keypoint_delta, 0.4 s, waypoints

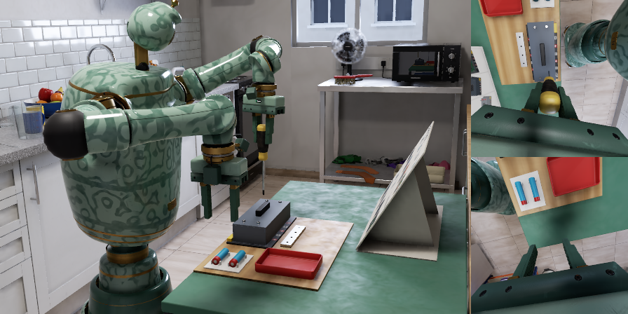R -43 391 1094, 0 100 1, 92 0 -38, 50. L 66 314 1483, -4 100 -4, -78 -1 63, 29. Base. Camera 568, -1 24 97, 100 3 0

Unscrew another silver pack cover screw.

R500500500 L514507527535500517459499500 B500500500
